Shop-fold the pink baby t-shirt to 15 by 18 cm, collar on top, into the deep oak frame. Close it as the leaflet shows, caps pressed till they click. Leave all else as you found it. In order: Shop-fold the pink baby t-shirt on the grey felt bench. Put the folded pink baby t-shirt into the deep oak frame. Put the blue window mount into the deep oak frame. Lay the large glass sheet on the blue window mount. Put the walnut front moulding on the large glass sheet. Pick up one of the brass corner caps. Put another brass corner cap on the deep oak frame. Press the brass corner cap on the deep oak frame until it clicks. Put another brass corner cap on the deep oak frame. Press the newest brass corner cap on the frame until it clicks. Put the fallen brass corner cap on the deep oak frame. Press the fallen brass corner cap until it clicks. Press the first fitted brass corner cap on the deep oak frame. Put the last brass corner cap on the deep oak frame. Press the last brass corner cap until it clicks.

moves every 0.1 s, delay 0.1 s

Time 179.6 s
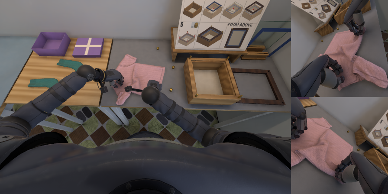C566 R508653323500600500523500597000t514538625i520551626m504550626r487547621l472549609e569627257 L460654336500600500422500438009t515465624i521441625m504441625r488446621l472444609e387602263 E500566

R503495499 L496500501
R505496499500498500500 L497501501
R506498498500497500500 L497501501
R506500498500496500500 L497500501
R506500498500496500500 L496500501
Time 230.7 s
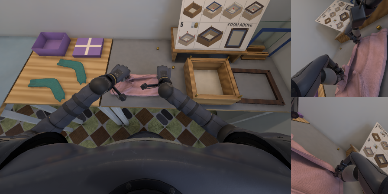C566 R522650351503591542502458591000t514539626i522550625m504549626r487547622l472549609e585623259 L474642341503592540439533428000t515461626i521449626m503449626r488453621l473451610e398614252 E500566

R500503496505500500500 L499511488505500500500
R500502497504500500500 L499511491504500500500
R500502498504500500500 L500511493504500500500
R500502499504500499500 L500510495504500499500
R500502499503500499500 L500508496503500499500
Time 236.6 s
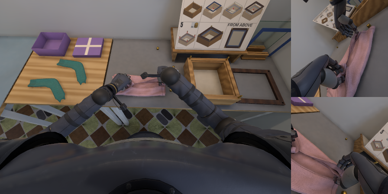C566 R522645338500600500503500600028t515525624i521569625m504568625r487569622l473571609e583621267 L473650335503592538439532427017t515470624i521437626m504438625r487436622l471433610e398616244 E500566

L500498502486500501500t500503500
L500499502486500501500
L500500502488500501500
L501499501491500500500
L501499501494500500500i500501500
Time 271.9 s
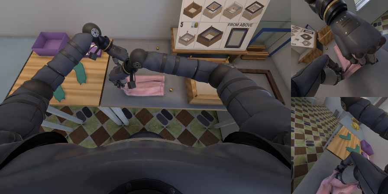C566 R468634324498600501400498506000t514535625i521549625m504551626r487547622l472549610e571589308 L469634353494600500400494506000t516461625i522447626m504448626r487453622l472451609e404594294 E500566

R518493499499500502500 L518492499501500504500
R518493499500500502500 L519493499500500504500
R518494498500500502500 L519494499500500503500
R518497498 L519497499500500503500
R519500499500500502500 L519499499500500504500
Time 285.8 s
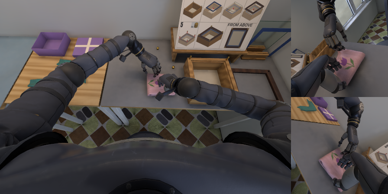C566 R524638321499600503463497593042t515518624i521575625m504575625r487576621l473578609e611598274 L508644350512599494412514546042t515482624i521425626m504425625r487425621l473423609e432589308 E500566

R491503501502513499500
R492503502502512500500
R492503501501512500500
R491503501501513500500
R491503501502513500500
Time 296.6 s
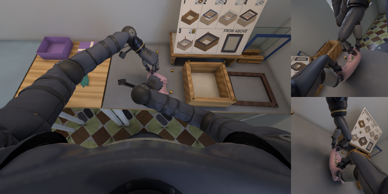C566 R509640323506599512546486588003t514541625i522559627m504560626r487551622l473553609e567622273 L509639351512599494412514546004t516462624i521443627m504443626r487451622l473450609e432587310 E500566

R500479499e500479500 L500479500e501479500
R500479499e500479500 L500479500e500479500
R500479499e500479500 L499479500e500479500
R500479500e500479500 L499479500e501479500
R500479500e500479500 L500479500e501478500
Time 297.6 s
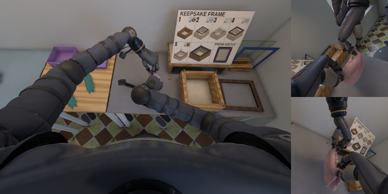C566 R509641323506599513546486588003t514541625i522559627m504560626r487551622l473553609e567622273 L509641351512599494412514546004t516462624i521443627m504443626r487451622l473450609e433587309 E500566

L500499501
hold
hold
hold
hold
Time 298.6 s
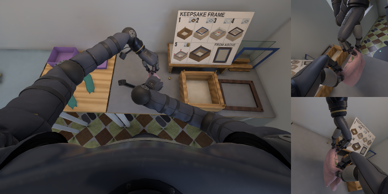C567 R509641323506599512546486588003t514541625i522559627m504560626r487551622l473553609e567622273 L509641351512599494412514546004t516462624i521443627m504443626r487451622l473450609e432587309 E500566

R504491497500493500500 L495492500500494500500
R504491498500493500500 L496491500500493500500
R505491499500492500500 L496491500500492500500
R505491499500491500500 L496490499500491500500
R506490499500491500500 L495489498500490500500
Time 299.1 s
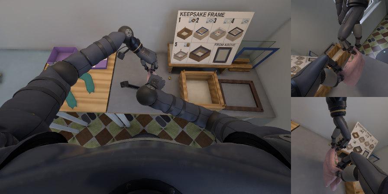C566 R510637322505599513535486593003t514541625i522559627m504560626r487551622l473553609e573621273 L507637350513599495408514536004t516462624i521443627m504443626r487451622l473450609e426587308 E500566

R506489500500490500500 L495488498500490500500
R506487500500490500500 L495488498500490500500
R506487500499489500500 L495488498500489500500
R506488500499488500500 L495488498500488500500
R506488500500488500500 L494488497500488500500
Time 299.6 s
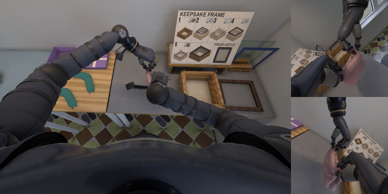C566 R513631323502599514517486598003t515542625i522559627m504560626r487551622l473553609e581618275 L504631349514599497403514518004t515462624i521443627m504443626r487451622l473450609e417587305 E500566

R506489500500488500500e520489504 L493489495500487500500
R505491499500486500500e522488504 L491490494500486500500
R504491499500485500500e522488502 L490492493500485500500
R504491500500485500500e521488501 L490492492500485500500
R504491501500485500500e521486501 L490491492500485500500
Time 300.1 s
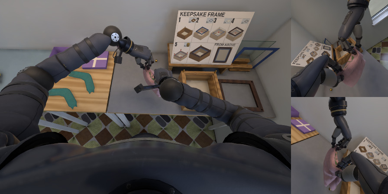C567 R515626322499599514493486599003t515542625i522559627m504560626r487551622l473553609e591612276 L501626346514599501401514494004t515462624i521443627m504443626r487451622l473450609e407586301 E500566

R504491501500485500500 L491491492500484500500
R504491501500485500500 L491492491500484500500
R504491501500485500500 L492492490500485500500
R503491501500485500500 L492491490500485500500
R502491502500485500500 L492491491500485500500e488497492
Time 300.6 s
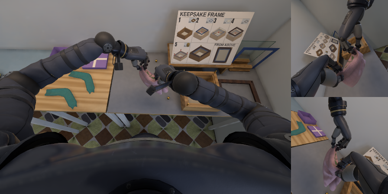C566 R517621323495599513466486593003t516542625i522559627m504560626r487551621l473553609e602605277 L496621342513599505407514466004t515462624i521443627m504443626r487451622l473450609e397584295 E500566

R502491503500485500500 L492492491500485501500
R502491504500486501500 L493492490500486501500
R502491503500486501500 L494492490500486500500
R502492503500486500500 L495492490500486500500
R502492503500487500500 L495493491500487500500
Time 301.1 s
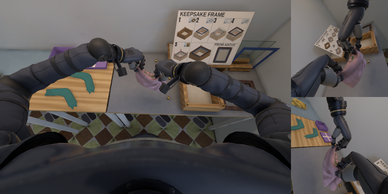C567 R517617324492599511442486580003t516542625i522559627m504559626r487551621l473553609e610597278 L492617337512599508419514443004t515462624i521443627m504443626r487451622l473450609e393584291 E500566

R501492504500487500500 L495493491500487500500
R500492504500487500500 L495494491500488500500
R500493504500488500500 L496493491500489501500
R500494503500489500500 L497494492500489501500
R500493503500490500500 L498494492500489500500
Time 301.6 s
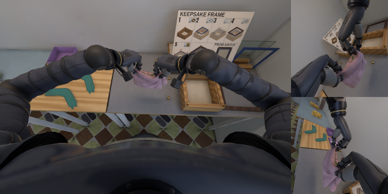C566 R517613325489599509425486564002t516542625i522559627m504559626r487551621l473553609e614591280 L490613332510599511435514425004t515462624i521443627m504443626r487451622l473450609e393587289 E500566

R500494503500490500500 L498495492500491500500
R500494503500491500500 L497495493500492501500
R500495503500492500500 L497495494500492501500
R499495503500493500500 L498496495500493500500
R500497502500496500500 L499498497500496500500
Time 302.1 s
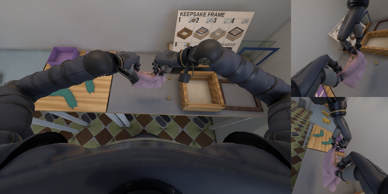C566 R517610326488599507415486550002t516542625i522559627m504559626r487551621l473553609e614587282 L488610328507599512449514415004t514462624i521443627m504443626r487451622l473450609e395589290 E500566

hold
hold
hold
L500499500
hold
hold
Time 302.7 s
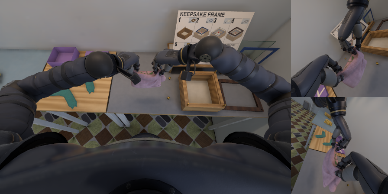C566 R516609327488599506413486547002t517542625i522559627m504559626r487551621l473553609e614587283 L488609327507599513452514413004t514462624i521443627m504443626r487451622l473450609e396590290 E500566

hold
B500500498
B500500493
B501500486
B501500478
L501500500 B501500471
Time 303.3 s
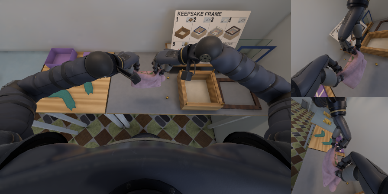C566 R517609327488599506413486547002t517542625i522559627m504559626r487551621l473553609e614586284 L488609328507599513452515413004t514462624i521443627m504443626r487451622l473450609e396590290 E500566

R502500500 B502500463
B503500457
B503500450
B502500445
B503500439
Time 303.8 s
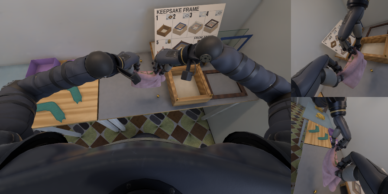C567 R517609327488599506413486547002t516542625i522559627m504559626r487551621l473553609e613586285 L488609327507599513452514413004t515462624i521443627m504443626r487451622l473450609e395590288 E500566

L501500499 B503500434
B503500429
R502500500 B504500426
B504500423
B504500420
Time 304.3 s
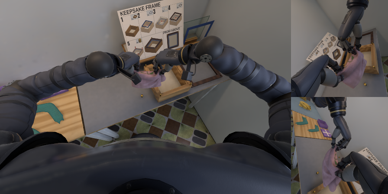C566 R517609327488599506413486547002t516542625i522559627m504559626r487551621l473553609e613586286 L489609327507599513452514413004t515462624i521443627m504443626r487451622l473450609e395590287 E500566

B504500417
L500499499 B504500415
Rl500499500 B504500414
B505500415
B505500416
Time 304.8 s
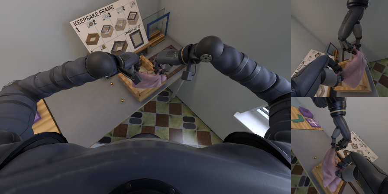C567 R517609327488599506413486547002t515542625i522559627m504559626r487551621l473553609e613586286 L489609327507599513452514413004t516462624i521443627m504443625r487451622l473450609e394590287 E500566

B504500416
B504500418
B504500421
B504500424
B504500428
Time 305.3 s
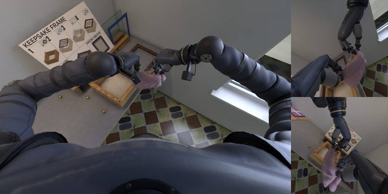C566 R517609327488599506413486547002t514542625i522559627m504560626r487551621l473552609e613586286 L489609327507599513452514413003t516462624i521443627m504444625r487451622l473450609e395590287 E500566

B503500433
B503500438
B503500443
B503500449
R499500500 B502500456
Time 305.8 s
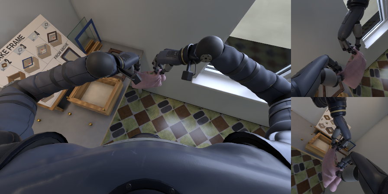C566 R517609327488599506413486547002t514542625i522559627m504560626r487551621l473552609e613586285 L489609327507599513452514413003t516462624i521443627m504444625r487451622l473450609e395590288 E500566

B502500463
L498500500 B502500470
B502500477
B501500484
R499500500 L498499500m500505498 B500500491
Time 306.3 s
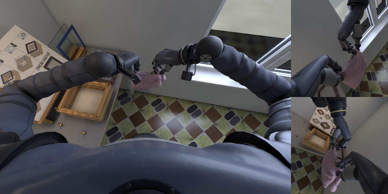C566 R517610327488599506413486547002t514542625i522559627m504560626r487551621l473552609e614586283 L488609328507599513452514413003t517462624i521443627m504444625r487451622l473450609e396590290 E500566

L498499499 B503500497
B513500501
B527500501
B539500499
B550500498
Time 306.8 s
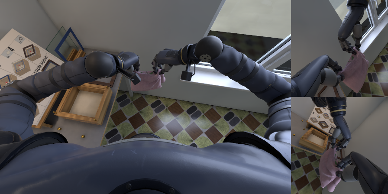C566 R517609328488599507413486547002t514542625i522559627m504560626r487551621l473552609e615587283 L488609328507599513452515414003t517462624i521443627m504444625r487451622l473450609e396590290 E500566

B557500499
B561500499
B562500499
B559500500
B552500500
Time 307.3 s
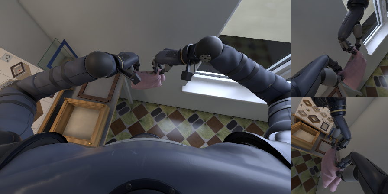C566 R517610327488599506413486547002t514542625i522559627m504560626r487551621l473552609e614587280 L488609327507599513452514413003t517462624i521443627m504444625r487451622l473450609e396590287 E500566

B542500500
B530500500
B517500500
B505500502
B500500508
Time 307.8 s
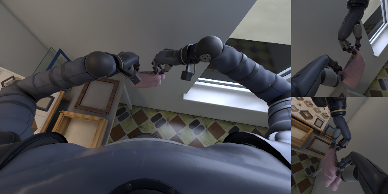C567 R516610327488599506413486547002t514542625i522559627m504560626r487551621l473552609e614586281 L488610327507599512452514413003t517462624i521443627m504444625r487451622l473450609e396590289 E500566

B500500516
B501500524
R499501503500500500500 B501500531
B502500538
L499500499500499500500 B502500544
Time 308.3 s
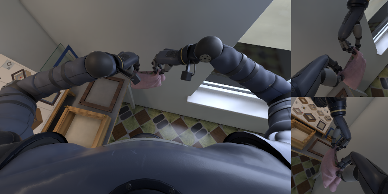C567 R516610327487599506413486547002t514542625i522559627m504560626r487551621l473552609e615587281 L488609327507599513452514413003t517462624i521443627m504444625r487451622l473450609e397590291 E500566

B502500550
R499499499 L499499499 B502500556
B503500562
L498500501 B503500567
B504500571
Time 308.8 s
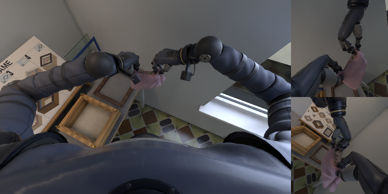C566 R516609327487599507413486547002t514542625i522559627m504560626r487551621l473552609e616587280 L488609327507599513453514413003t516462624i521443627m504444625r487451622l473450609e398590293 E500566

B504500574
B504500578
B504500581
B504500583
B504500584
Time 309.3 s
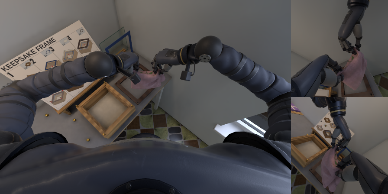C566 R516609327487599507413486547002t515542625i522559627m504560626r487551621l473552609e616587279 L488609327507599513453514413003t516462624i521443627m504444625r487451622l473450609e398590293 E500566

B504500585
L499500499 B504500585
B504500584
B504500582
B504500580
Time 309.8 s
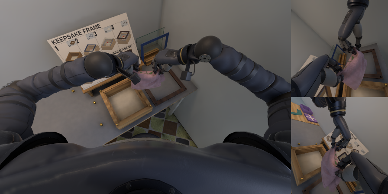C567 R516609327487599507413486547002t515542625i522559627m504560626r487551621l473552609e616587279 L488609327507599513453514413003t515462624i521443627m504444626r487451622l473450609e398590293 E500566

B504500578
B504500574
B503500570
B503500565
B503500560
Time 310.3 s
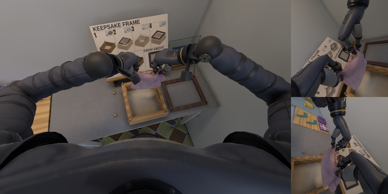C567 R516609327487599506413486547002t516542625i522559627m504560626r487551621l473552609e616587280 L488609327507599513453514413003t515462624i521443627m504444626r487451622l473450609e398590292 E500566

B503500553
L501500500 B503500547
B502500541
B502500534
R501500499 B501500526
